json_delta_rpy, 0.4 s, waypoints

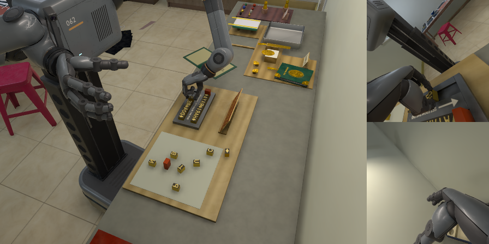R 515 -279 522, 89 43 -12, 44 -90 4, 96, tips 17 -13 122, 29 106 123, 6 107 125, -18 107 121. L 383 202 54, 2 -23 -97, 90 43 -8, 9, tips 17 -28 124, 25 -63 126, 6 -44 68, -13 -41 61. Camera 864 -556 849, -39 56 -73, 85 53 -5

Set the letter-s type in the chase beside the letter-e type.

{"right": {"position": {"x": -0.1, "y": 0.2, "z": 0.1}, "rotation": {"roll": 0.0, "pitch": 0.0, "yaw": -0.7}}, "left": {"position": {"x": -0.1, "y": 0.2, "z": -4.0}, "rotation": {"roll": -0.2, "pitch": -0.2, "yaw": -0.1}, "grip": 0.00, "thumb": {"thumb_x": 0.9, "thumb_y": -5.8, "thumb_z": -1.0}, "index": {"index_x": 0.0, "index_y": 5.9, "index_z": -1.5}, "middle": {"middle_x": 0.0, "middle_y": 0.0, "middle_z": 0.8}, "ring": {"ring_x": 0.1, "ring_y": 0.3, "ring_z": 0.2}}}
